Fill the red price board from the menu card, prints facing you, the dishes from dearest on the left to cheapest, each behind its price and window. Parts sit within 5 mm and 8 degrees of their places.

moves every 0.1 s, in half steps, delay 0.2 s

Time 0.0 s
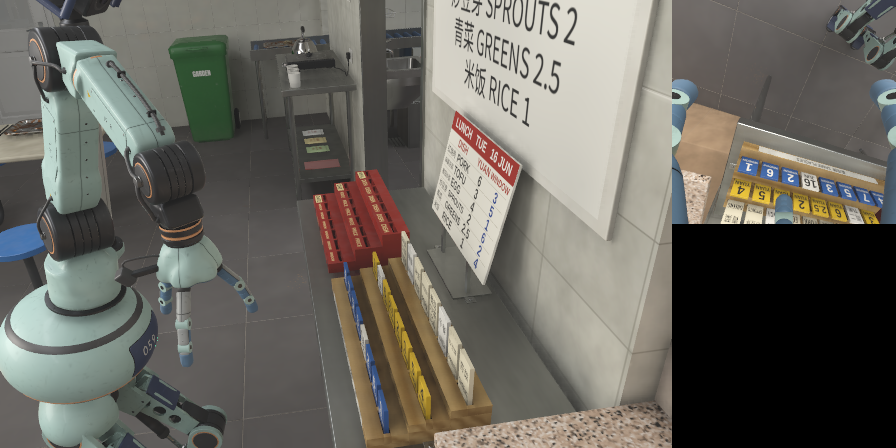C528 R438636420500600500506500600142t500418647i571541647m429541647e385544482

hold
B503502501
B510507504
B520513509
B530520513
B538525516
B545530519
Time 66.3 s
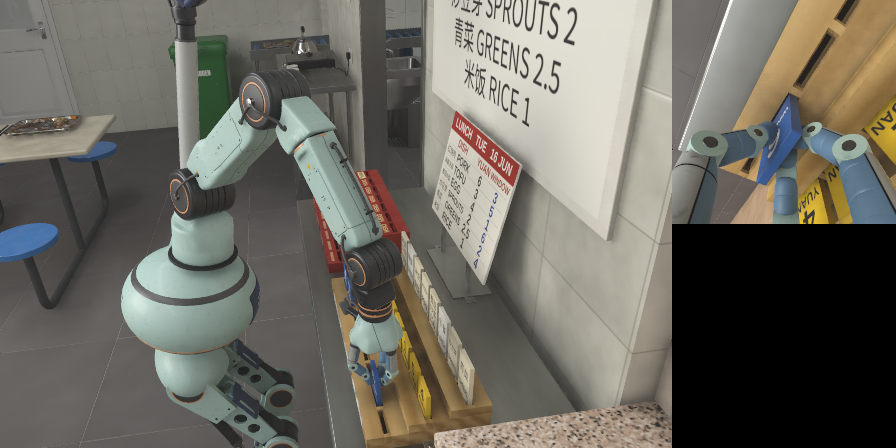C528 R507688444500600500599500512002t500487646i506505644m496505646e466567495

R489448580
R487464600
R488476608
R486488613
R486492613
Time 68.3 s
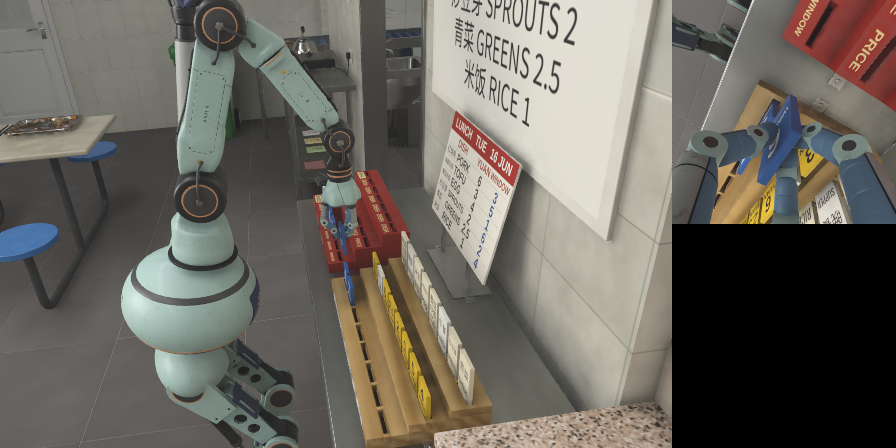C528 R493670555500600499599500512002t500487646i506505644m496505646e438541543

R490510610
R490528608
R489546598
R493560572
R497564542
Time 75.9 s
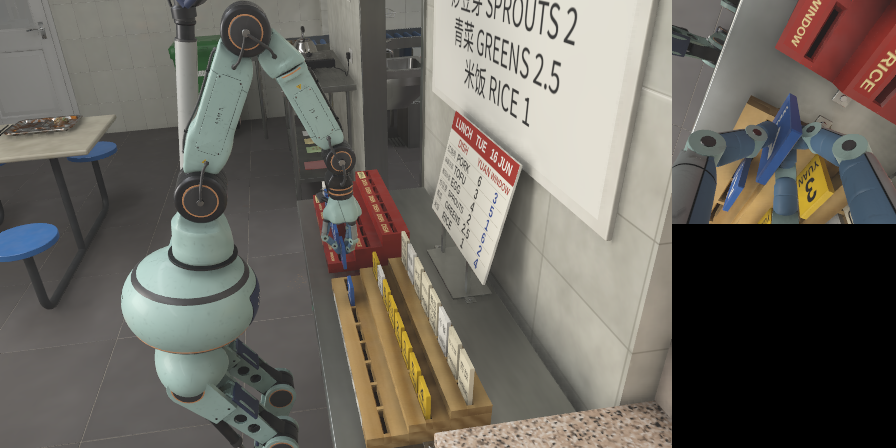C528 R492683559500600499599500512002t500486645i506504644m496504645e450545547

R492512564
R495514538
R499514518
R498510506
hold
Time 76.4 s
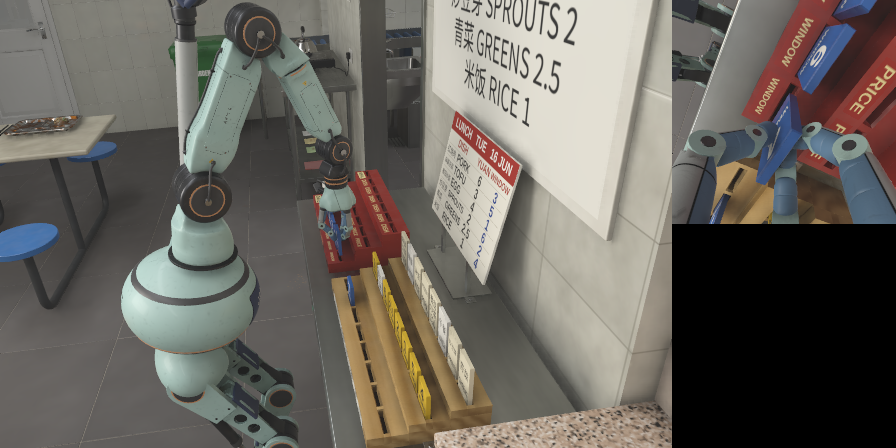C528 R491687574500600500599500512002t500486645i506504644m496504645e453548553

hold
hold
R502502498
R502506498
R502510498
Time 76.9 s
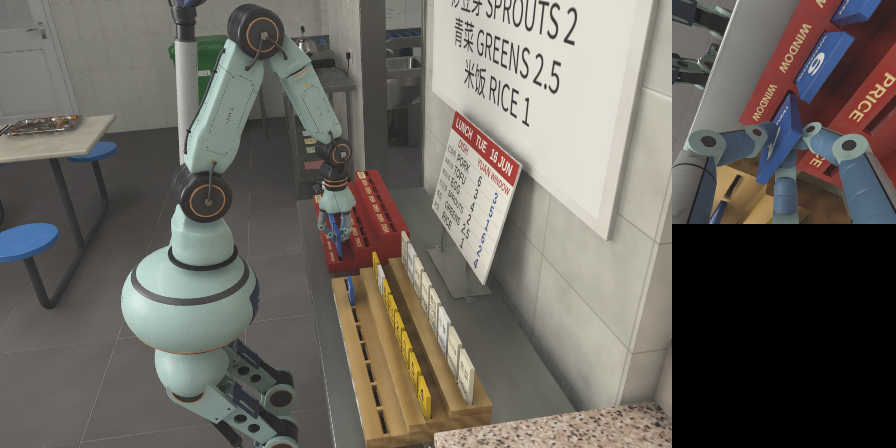C528 R490687574500600500599500512002t500486645i506504644m496504645e454548553

R502510498
R500510498
R500512500
R500512500
R500512500
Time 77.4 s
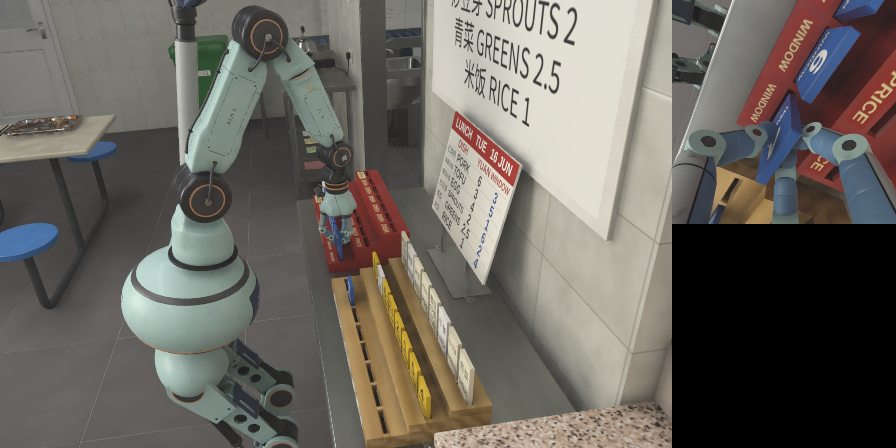C528 R491690573500600500599500512002t500486645i506504644m496504645e457549554

R500510500
R500510500
R502510500
R502512500
R500510500
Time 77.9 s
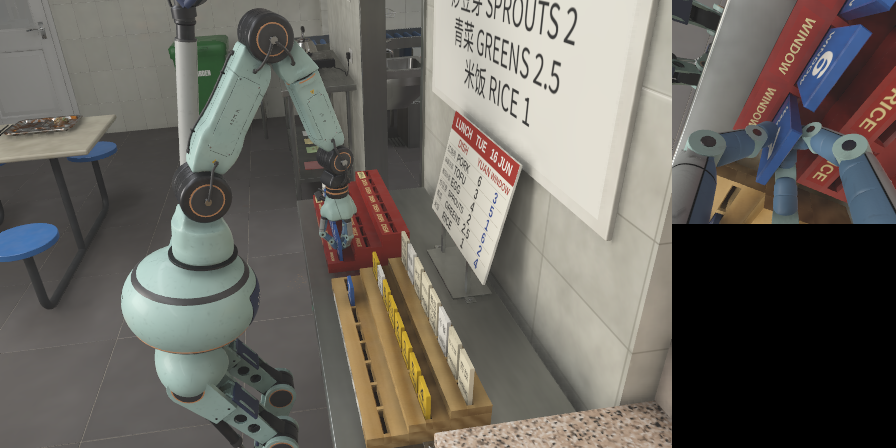C528 R491693573500600500599500512002t500486645i506504644m496504645e459551556

hold
hold
hold
Rt500516492i483489487m519488485
R500500500t500503499i497498498m504498498
R500498500t500498500i501501500m499501500
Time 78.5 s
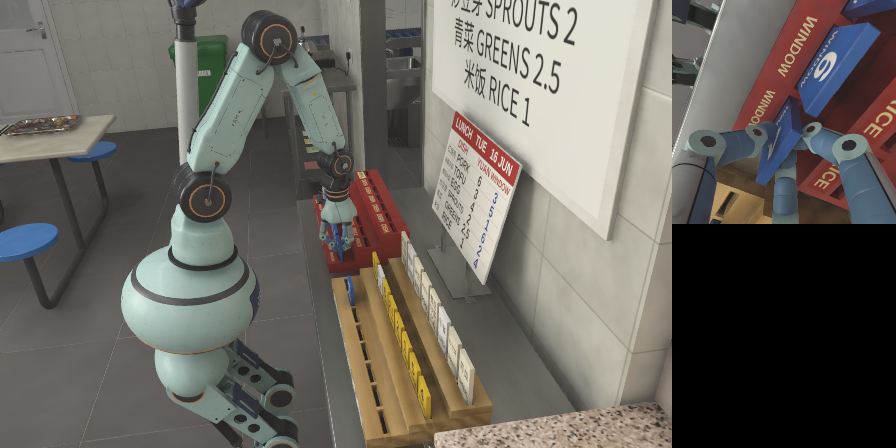C528 R491694573500600500599500512002t500486645i506505644m496504645e460552556

R500494500t500497500i503502500m497502500
R500484500t500493500i507504501m490505500
R500470500t500491500i509504501m488505500
R502452496t500494501i508504502
R508438488t500500501i506502502m494502501
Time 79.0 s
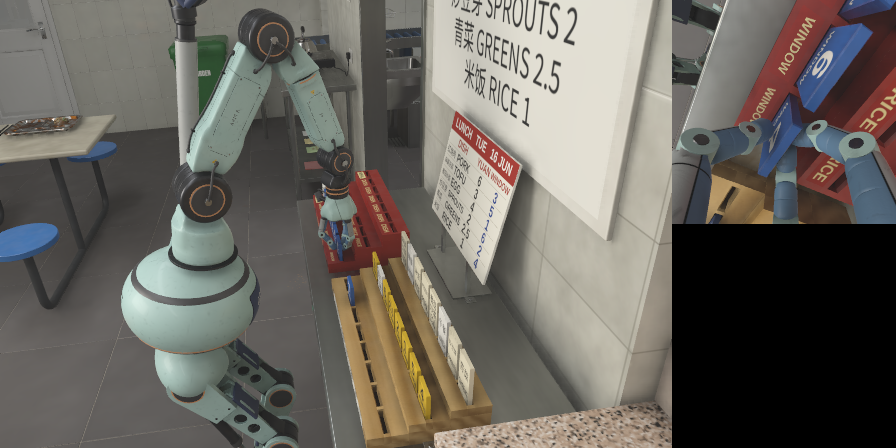C528 R491691573500600500599500512020t500478646i513509645m487509646e457550555

R521444459t500502500m497501501
R536458431
R545472412i501501500m499500500
R549480406m499500500
R549484402
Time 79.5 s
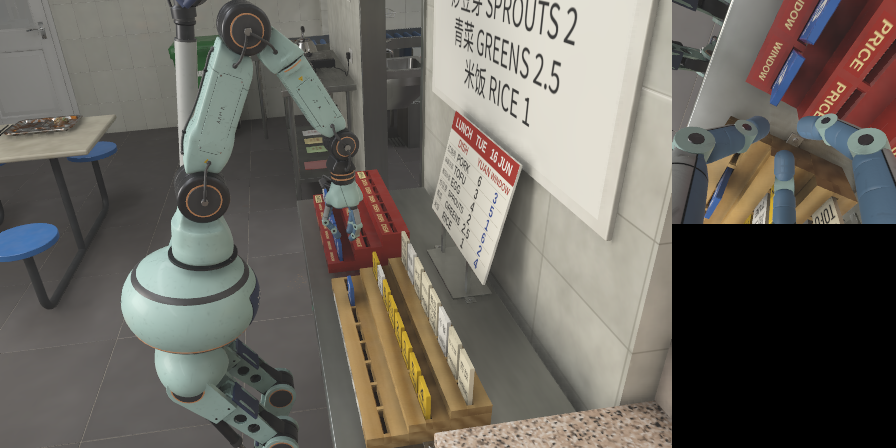C528 R498678560500600501599500512028t500478646i519511647m481511647e448545546

R551486400
R549488402
R549490404
R541500419
R534512435
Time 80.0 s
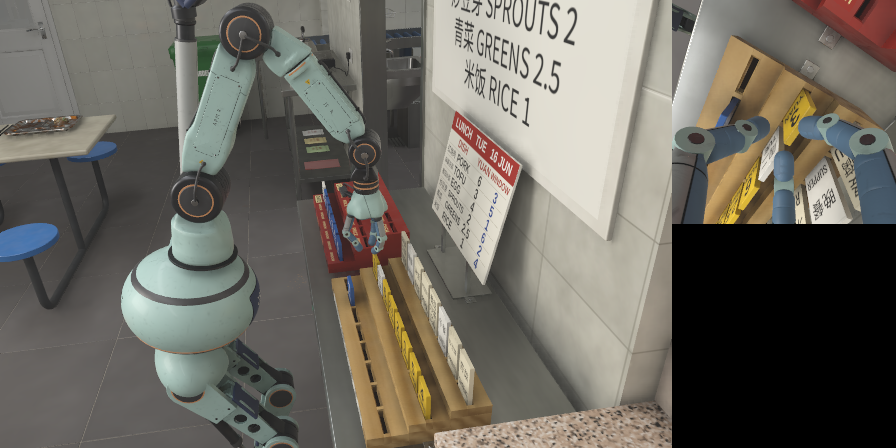C528 R511674534500600501599500512028t500478646i519511647m481511647e453546539

R521520459
R509522484
R502514496
hold
hold
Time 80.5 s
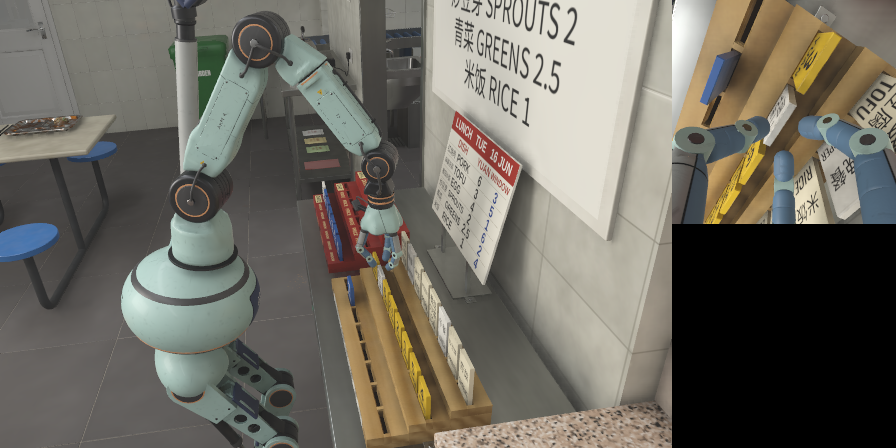C528 R516678525500600501599500512028t500478646i519511647m481511647e459550536

hold
R502512500t500504500i496497500m505497500
R502524500
R502534500t500504500i496497500m505497500
R500540500t500504500i495497500m505497500
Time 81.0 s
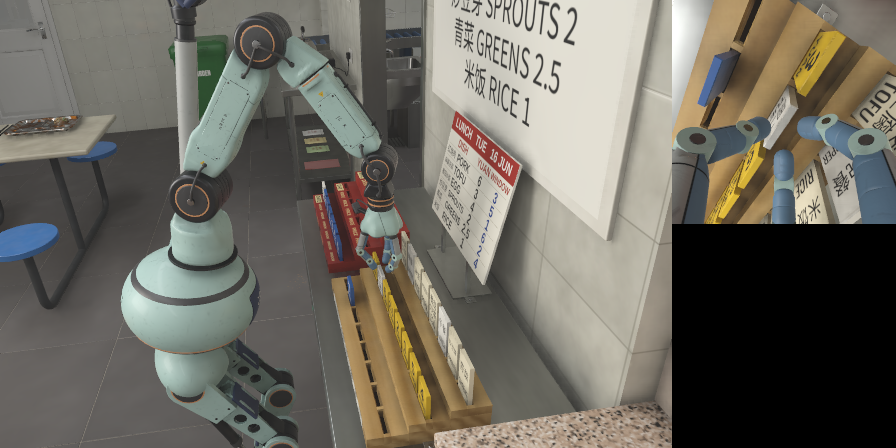C528 R516680524500600500599500512022t500481646i517510647m484509647e461551535

R500536500t500504500i495498500m505497500
R500526500t500504501i495497500m505497500
R500516500t500500501i495497500m505497500
R500508500t500499500i495497500m500500499
R500504502i495497499
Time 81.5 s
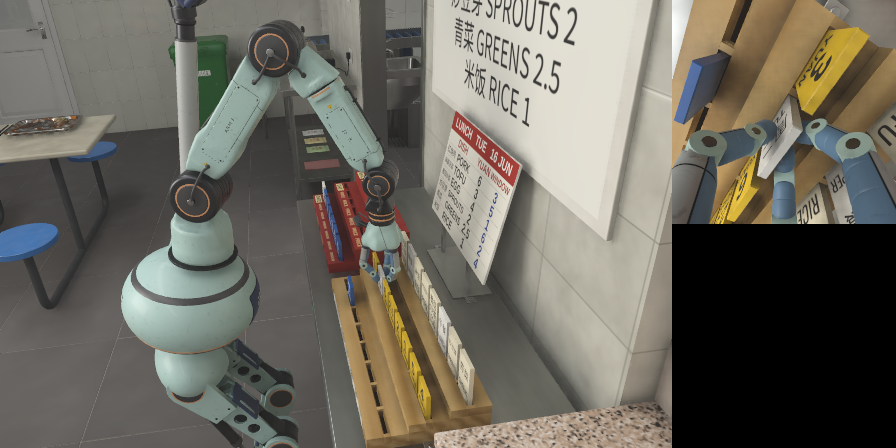C528 R516688524500600500599500512010t500485648i510506647m490506647e467554534

Ri494496499
R500502500t500512495i488492492m513492493
Rt500523488i477486480m526485482
Rt500529481i470481469m532481472
Rt500528482i470482471
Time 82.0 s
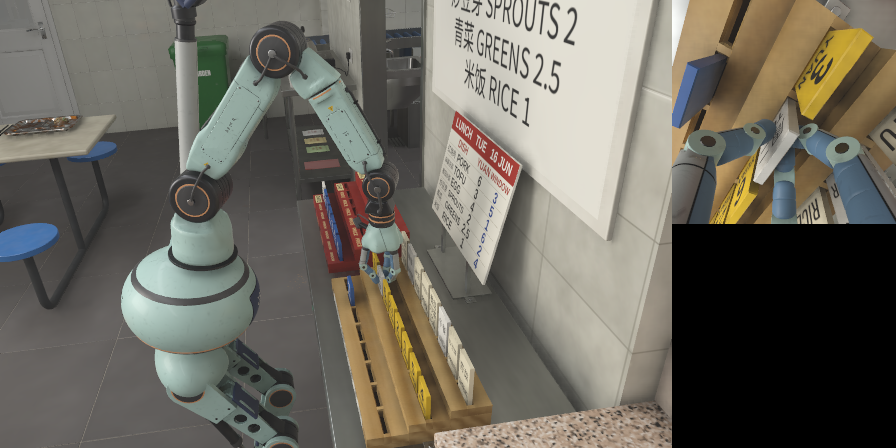C528 R516689525500600500599500512003t500485647i505504646m494504645e467555534

R500496500
R500484500
R500468500
R500440502
R498414506
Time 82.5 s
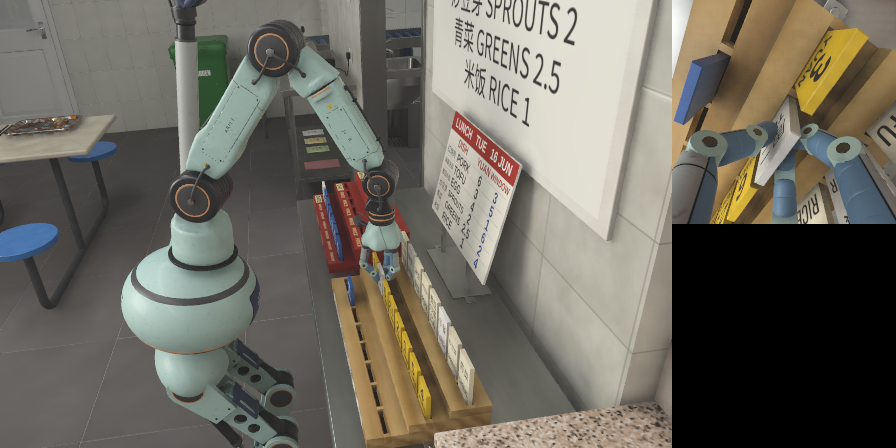C528 R516686525500600500599500512002t500486646i504504646m495504644e465553535

R497400520
R493400540
R490420566
R489442588
R490470604
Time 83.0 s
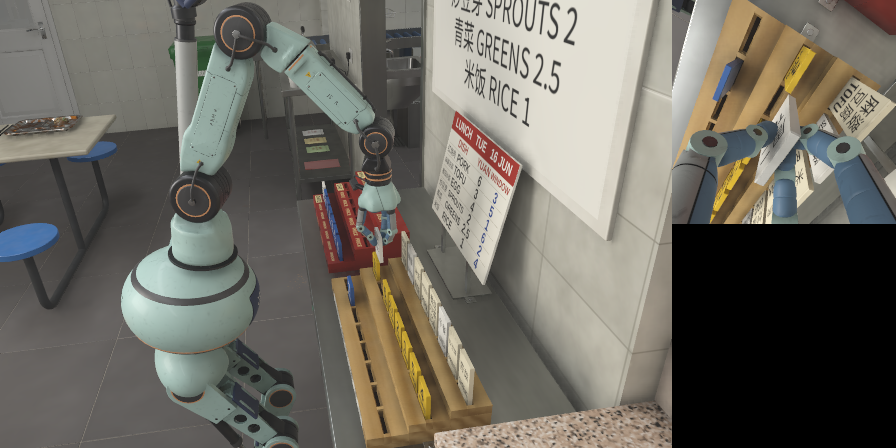C528 R515662533500600500599500512002t500486646i504504646m495504644e447544539

R488492610
R486508613
R486516613
R486520613
R486520615
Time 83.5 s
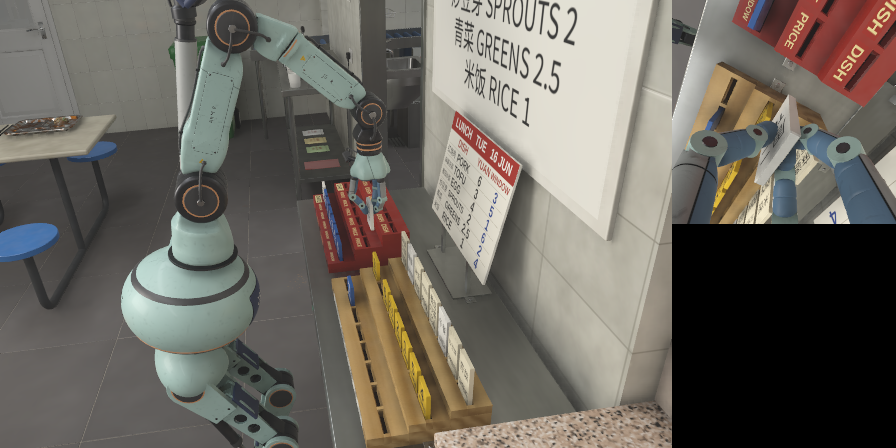C528 R511659562500600499599500512002t500486646i504504646m495504644e444543545

R486520615
R486520613
R488520612
R486522615
R486522615
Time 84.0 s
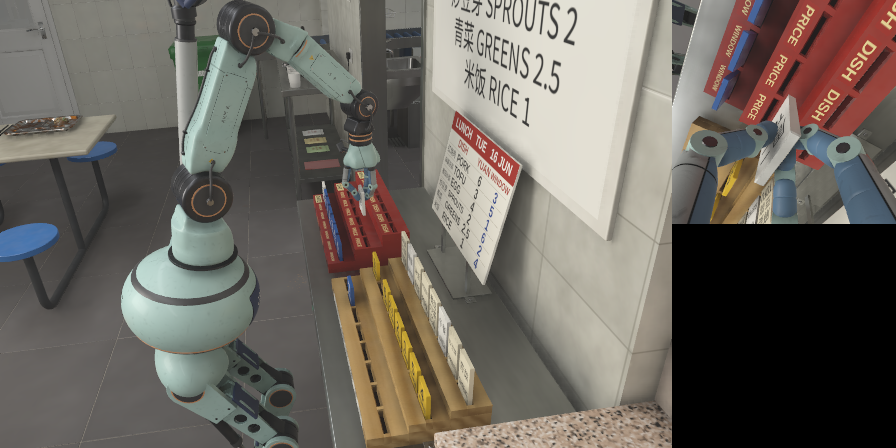C528 R507664592500600499599500512002t500486646i504504646m495504644e450547555

R486520615
R488520612
R486520613
R486520613
R486520615
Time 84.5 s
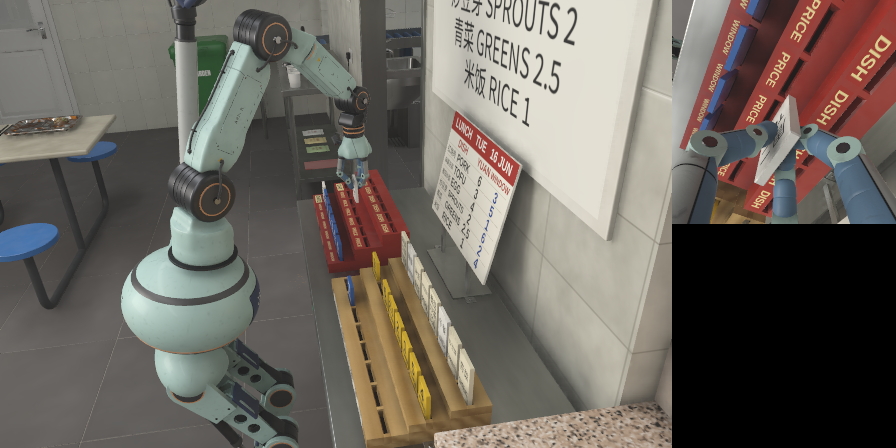C528 R504669622500600499599500512002t500486646i504504646m495504644e456554571

R486520615
R486520613
R486520611
R488520606
R489520596
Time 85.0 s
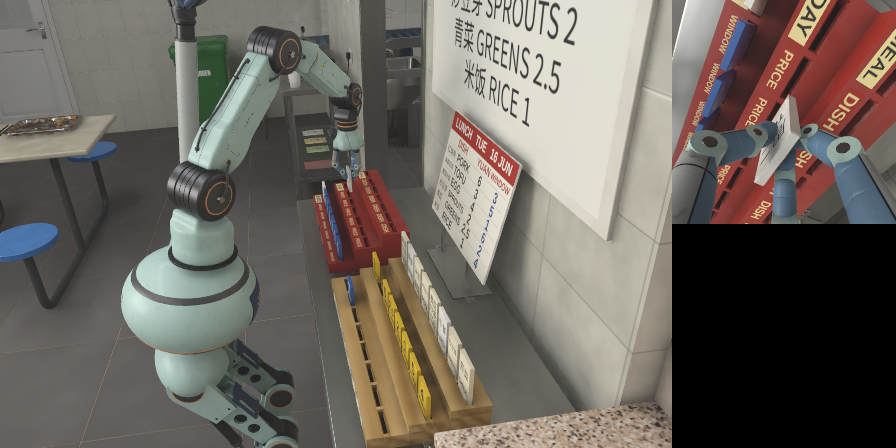C528 R500674653500600499599500512002t500486646i504504646m495504644e459567590

R491516578
R494514550
R497512528
R498508510
hold
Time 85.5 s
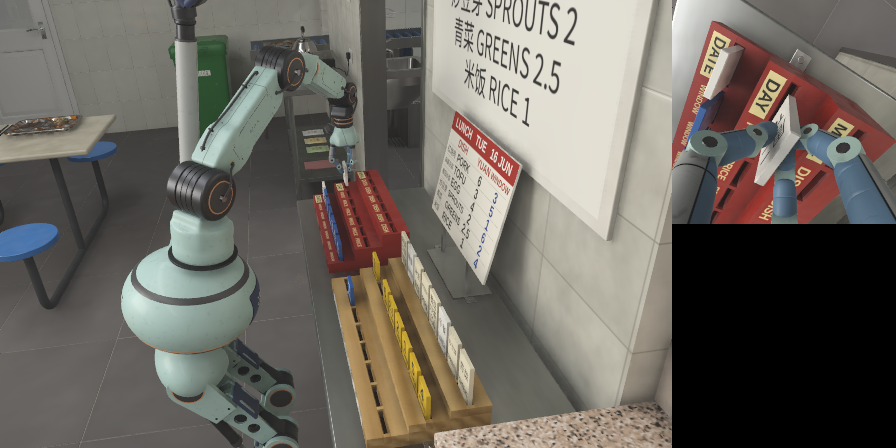C528 R498678671500600499599500512002t500486646i504504646m495504644e459579602

hold
R500498500
hold
R502504502
R502510502
R502512502
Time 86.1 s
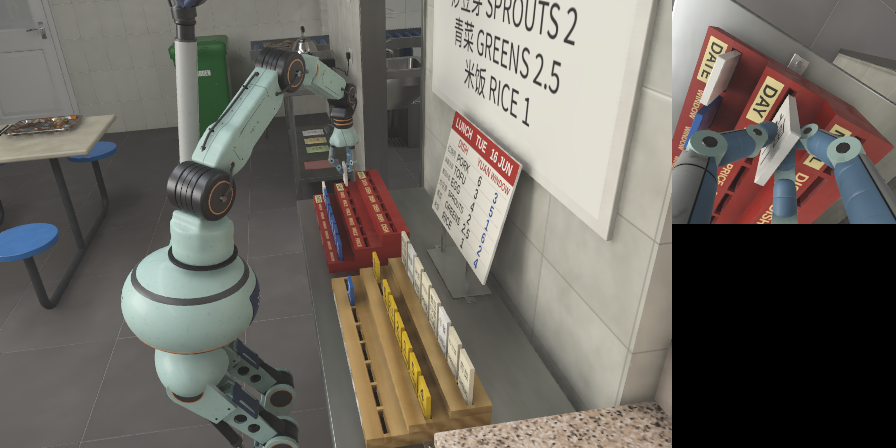C528 R498678671500600500599500512002t500486646i504504646m495504644e460579602

R502510500
R500510500
R500512500
R500512500
R500512500
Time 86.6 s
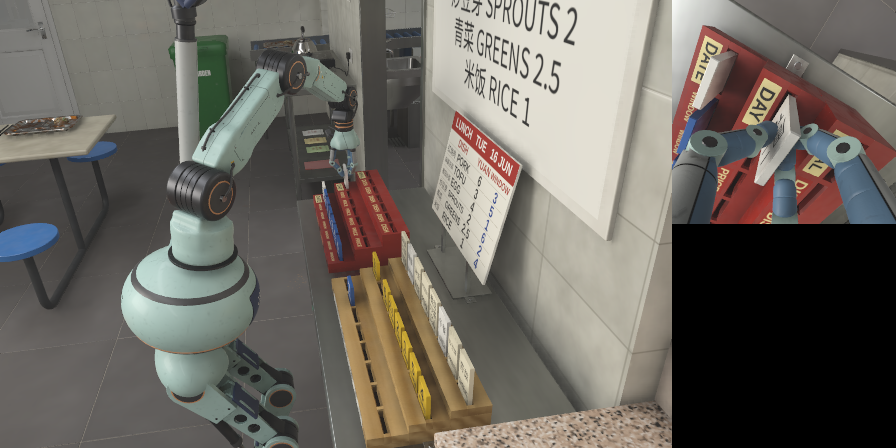C528 R498682671500600500599500512002t500486646i504504646m495504644e460581603

R500512500
R500510500
R502510500
R502510500
R500506500
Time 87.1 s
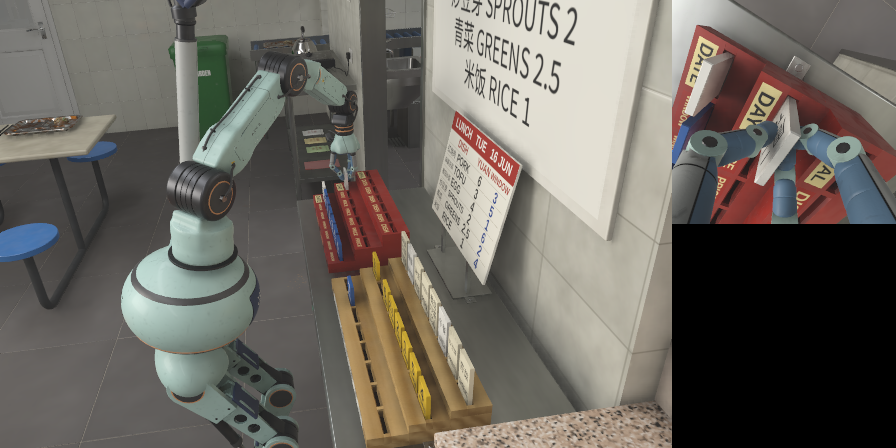C528 R498684671500600500599500512002t500486646i504504646m495504644e461582604

hold
R500500500
hold
Rt500522487i475485478m524485480
Rt500509496i490493493m510494494
R500498500t500499500i501500500m499500500
R500496500t500497500i502501500m498501500
R500494500t500496500i503502500m496502500
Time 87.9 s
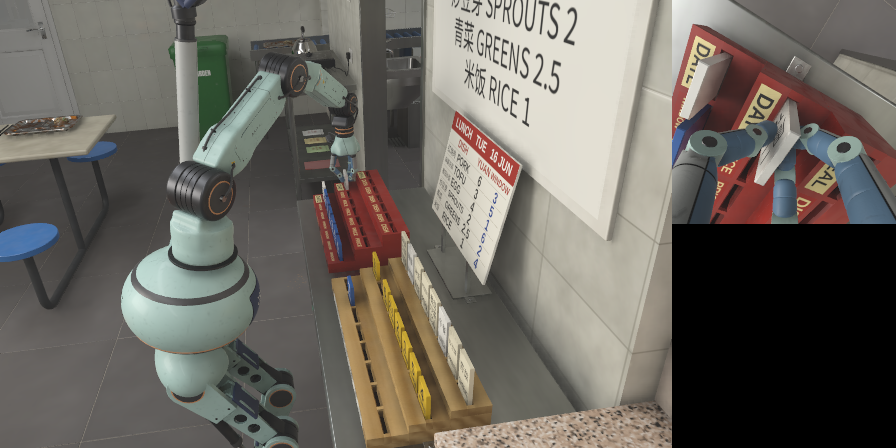C528 R498685671500600500599500512005t500485647i506505646m494505645e461582604

R500484500t500491500i512506500m490505501
R500472500t500491499m490505501
R500454496t500497499m492504501
R502442486t500502500i505502501
R505450458m497501501
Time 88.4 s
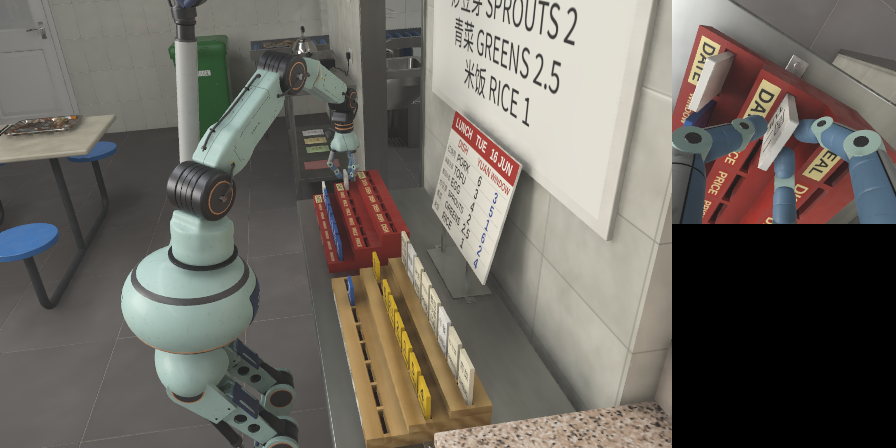C528 R498679671500600500599500512027t500475646i517511646m483510646e460579602

R509468426
R513484404
R512492396
R512498392
R514500391
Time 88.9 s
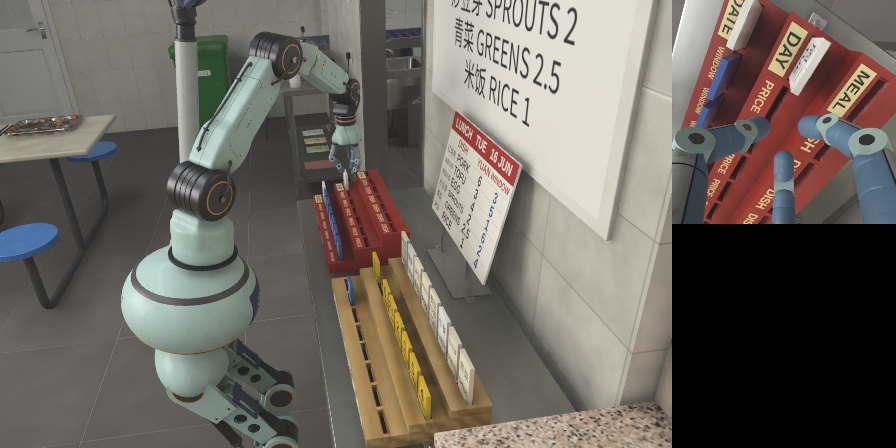C528 R501671651500600500599500512029t500478646i519511647m481511647e459565588

R514502389
R514504389
R512504390
R512502390
R514502389
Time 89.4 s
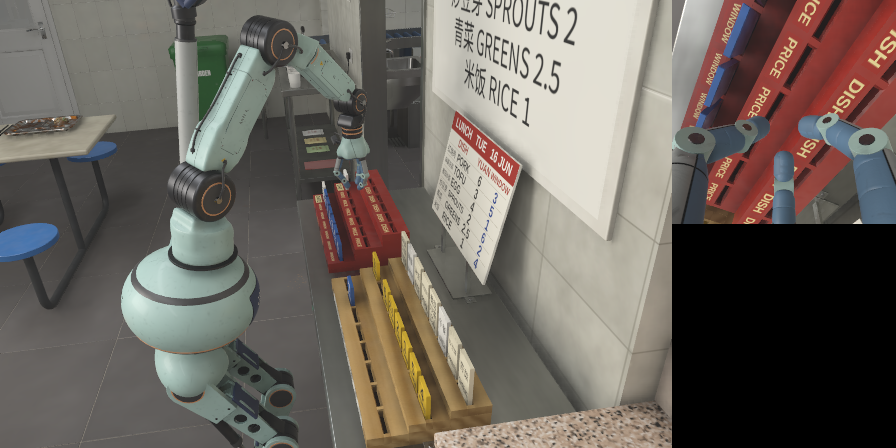C528 R504672622500600501599500512029t500478646i519511647m481511647e457555571

R514504391
R512504392
R514502391
R514502391
R514504389
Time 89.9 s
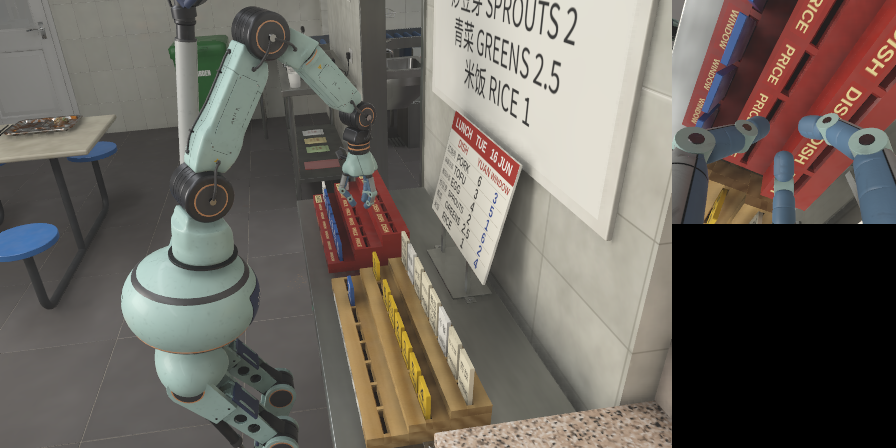C528 R508672592500600501599500512029t500478646i519511647m481511647e455549557

R514504389
R514504391
R512502392
R512502392
R514504391
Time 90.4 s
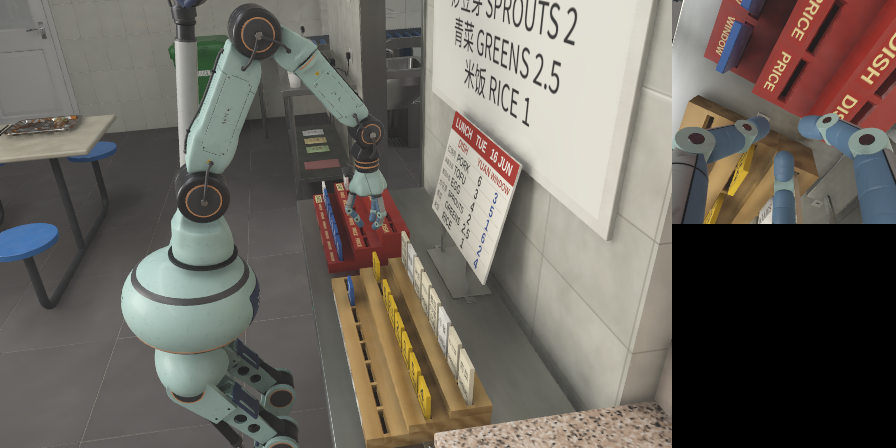C528 R511673562500600501599500512029t500478646i519511647m481511647e453547547

R514504391
R514504389
R514504391
R514506391
R514506393
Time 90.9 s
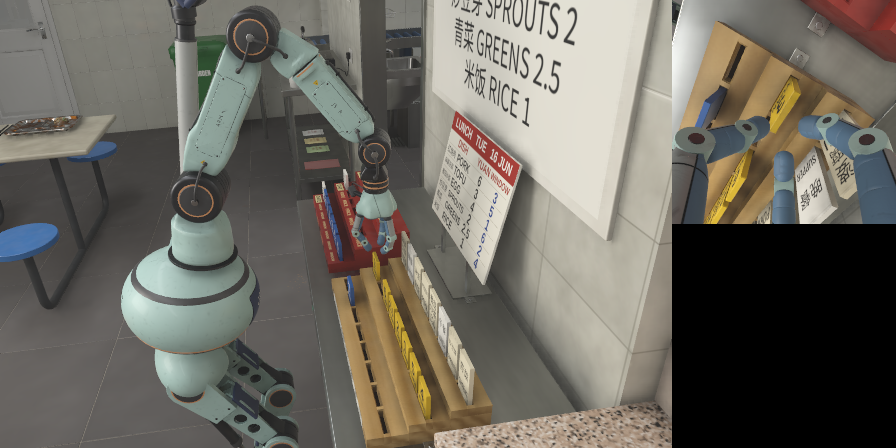C528 R515674533500600501599500512029t500478646i519511647m481511647e456548538

R513508406
R511510424
R506512450
R505512474
R502510490
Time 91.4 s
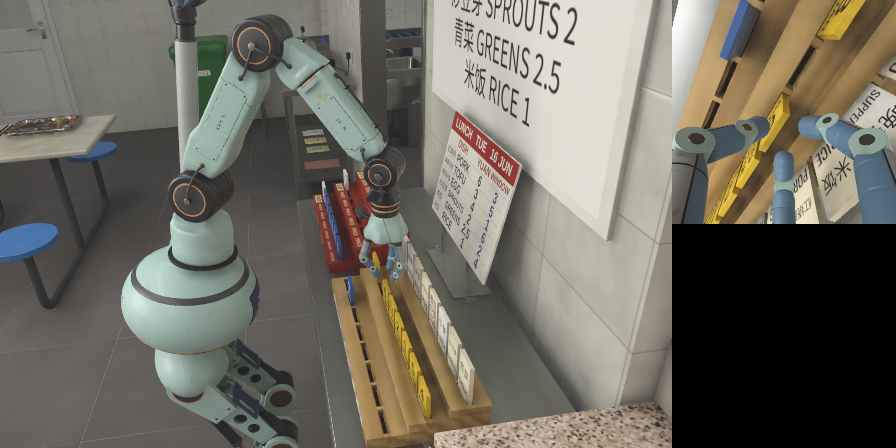C528 R517677510500600501599500512029t500478646i519511647m481511647e461551530

hold
hold
hold
R500512502t500505500i495497500m505497500
R500524502
R500534502t500505500i495497500m505497500
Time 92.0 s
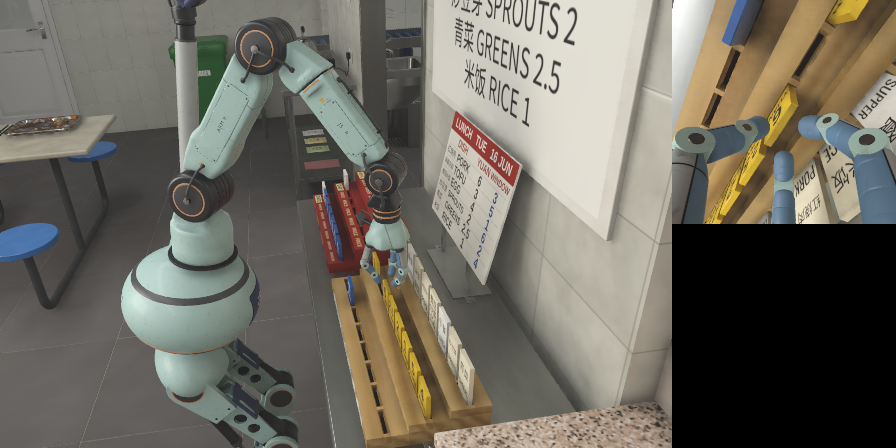C528 R518678509500600500599500512029t500478646i519511647m481511647e462552529

R500540502t500505500i495497499m505497499
R500536500t500505500i495497499m505497499
R500526500t500505500i495497500m505497500
R500516500t500499500i501500500
R500510500t500506497i494495496m506496496
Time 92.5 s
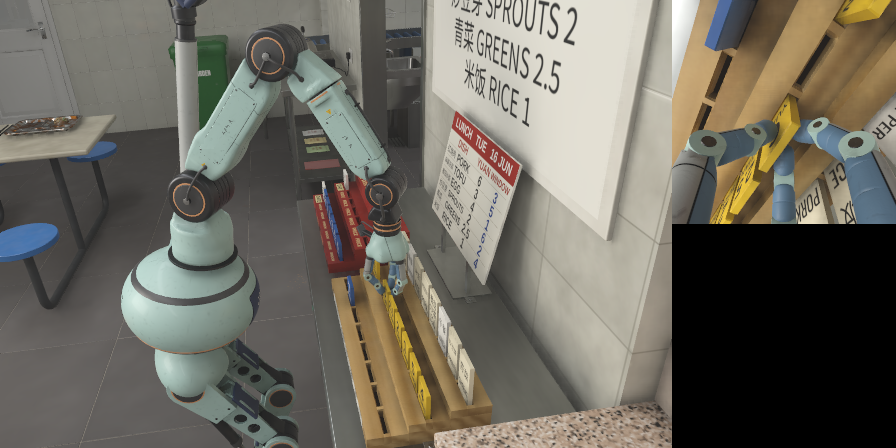C528 R517687509500600500599500512012t500486647i511507647m489507646e468556528

Rt500517490i482488486m517488486
Rt500527483i472483476m526483476
Rt500528482i474482477m525482477
hold
Ri477482479m523482478
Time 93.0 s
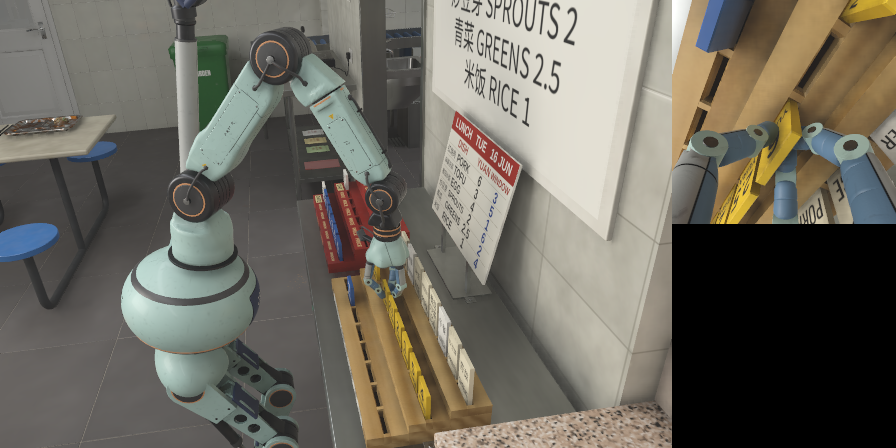C528 R517689509500600501599500512003t500488646i505506643m494506643e469556527

hold
R502498500i477481479m523481478
R500486500
R500470500
R500442502
R498422510i478480479m522480478
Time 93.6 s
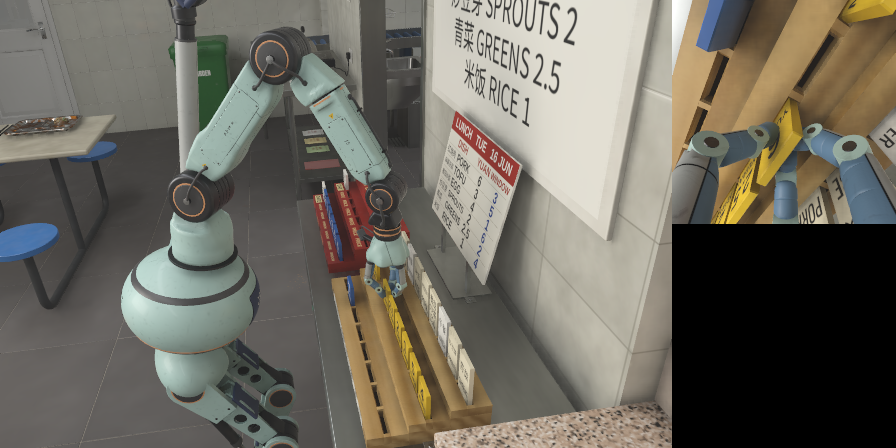C528 R517686509500600500599500512003t500488646i505506644m494506643e467555528

R495416534
R492424560
R489446584
R487470600
R488492606t500527482i479480480m522480479
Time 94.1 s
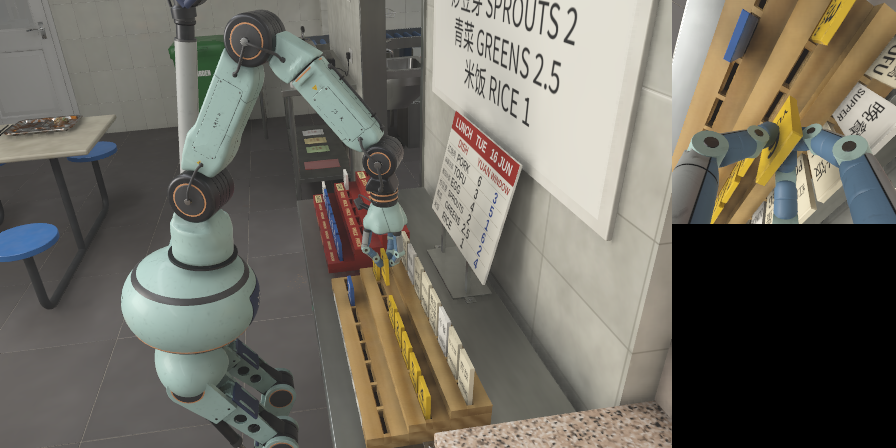C528 R516667518500600500599500512003t500488646i505505643m494505643e452546536

R488504608
R488508608
R486512609
R486512611t500527481i480479480m521480479
R486514609
